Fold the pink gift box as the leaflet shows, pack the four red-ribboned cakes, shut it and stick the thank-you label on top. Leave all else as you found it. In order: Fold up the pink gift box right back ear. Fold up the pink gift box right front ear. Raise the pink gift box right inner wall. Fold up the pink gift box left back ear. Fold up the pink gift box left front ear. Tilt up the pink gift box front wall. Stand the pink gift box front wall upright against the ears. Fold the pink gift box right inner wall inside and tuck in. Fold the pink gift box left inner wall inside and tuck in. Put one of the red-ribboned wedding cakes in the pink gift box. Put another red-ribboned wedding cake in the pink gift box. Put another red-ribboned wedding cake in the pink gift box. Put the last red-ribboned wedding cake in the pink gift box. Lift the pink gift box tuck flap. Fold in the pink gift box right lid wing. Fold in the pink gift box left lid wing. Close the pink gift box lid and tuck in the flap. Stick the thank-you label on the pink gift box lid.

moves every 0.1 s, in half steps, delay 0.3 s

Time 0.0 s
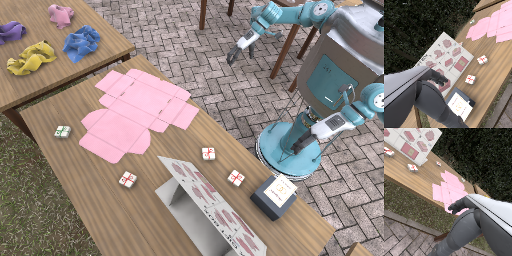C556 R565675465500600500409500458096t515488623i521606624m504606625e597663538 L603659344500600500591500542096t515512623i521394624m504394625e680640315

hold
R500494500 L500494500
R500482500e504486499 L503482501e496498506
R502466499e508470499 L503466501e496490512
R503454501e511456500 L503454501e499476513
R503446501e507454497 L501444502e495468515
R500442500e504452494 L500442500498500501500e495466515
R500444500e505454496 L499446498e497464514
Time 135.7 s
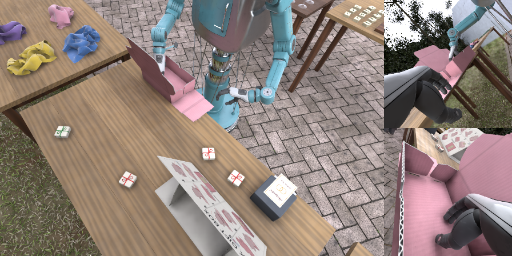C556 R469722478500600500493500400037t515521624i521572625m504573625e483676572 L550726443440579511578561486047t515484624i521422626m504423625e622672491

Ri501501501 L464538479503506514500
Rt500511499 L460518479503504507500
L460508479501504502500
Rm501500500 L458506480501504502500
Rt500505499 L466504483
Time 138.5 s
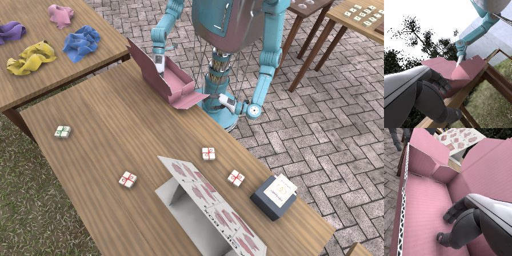C556 R468722477500600498493498400032t514525624i521570626m504572625e483676571 L532722438426562524559578480047t515484624i521422626m504422625e603678474

Ri500499500 L458460501502522506500
L453462501505522507500t500503500i500497500m500496500
Rt502491500 L452462510506518510500t500505500i500495500m501493500
Rt501494500 L456462519508514514500t500503500i500497500m501495500
Rt501498500 L458464529509512513500t500502500i500495500m500498500
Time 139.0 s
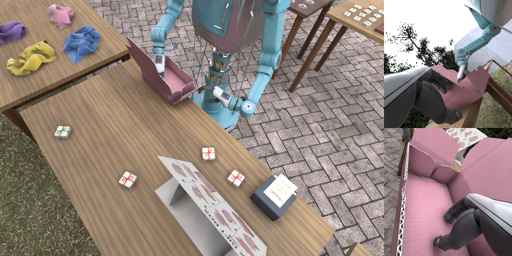C556 R468722477500600500493500400044t516515625i521574626m504572625e483676571 L524710439428559536553580473050t515486624i521421626m504420625e601677471

Rt501501500i501499500 L458470531509512512500m499501500
Rt500503500 L458478535505514507500i500495499
Rt500505500 L459486537500514500500t500503500i501494499m500499500e484500498
Rt500507500 L461494537495512493500i501494499e495498493
Rt499509499i500497499 L465504533491510488500t500503500i501495500m500498500e497498493
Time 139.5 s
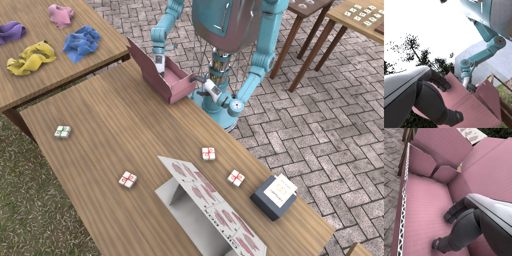C556 R468722477500600500493500400048t516511625i521574626m504572625e483676571 L513701446428549549541587472058t515489624i521417626m504415625e593678468

Rt499511499 L468510527485510482500t501503500i500494500m500497500
Rt499512499 L471514524481510477500
Rt500514499i500496500 L474516521477510474500t500502500
Rt500515499 L479518519474508471500t500499500i500501500m500501500
Rt500516499 L482518515473506470500t500494500i500506501m500501500
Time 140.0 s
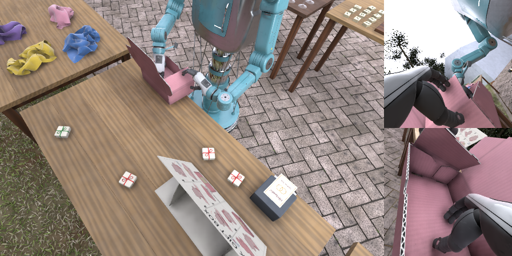C556 R468722477500600500493500400046t515512625i521574625m504573625e483676571 L504701455439559552545580461067t515493624i521410625m504413625e590678466

Rt500518499 L483520513474506471500t500487500i500511501m500504500
Rt500519498 L487520509472506472500t500490500i500508500m500502500
Rt500520498i500495500 L487522509472504472500t500494500i500502500m500501500
Rt500520497 L487524509474502471500
Rt500518497 L488522509474502471500
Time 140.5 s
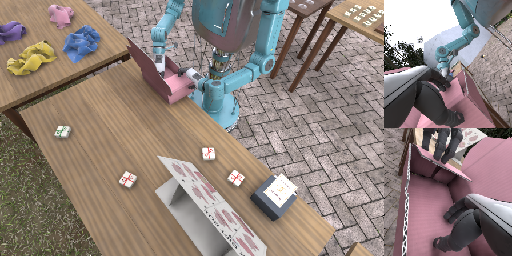C556 R469722478500600500493500400044t515514625i521574625m504572625e483676572 L501706458460583539559556442061t515491624i521415626m504414625e590677463

L492520507472502472500
Rt501511498 L495520504472500472500
Rt501504499 L496522501475500473500t501493500i500503500m500503500
Rt501498501i501500501 L498520501477500474500i500504500m500504500
Rt501495502 L499520498478500476500i500504500m500505500
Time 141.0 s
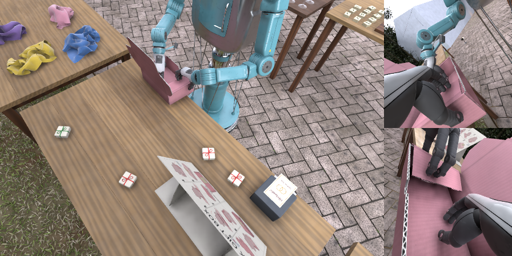C556 R469722477500600498493498400024t515533623i521570625m504572625e484676572 L500710459483597516568523431059t515489624i521416626m504415625e588675458

Rt501492502i501501501 L501518497479500480500t500495499i500504499m500504500
Rt500489502i500502500 L503520497489500489500t500495499m500504500
Rt500487502 L504520494500500500500t500495500i500503500
Rt500484502i500503500 L506522493506500504500t500495500m500504500
Rt500482503i500504501 L506520493506500504500i500503500
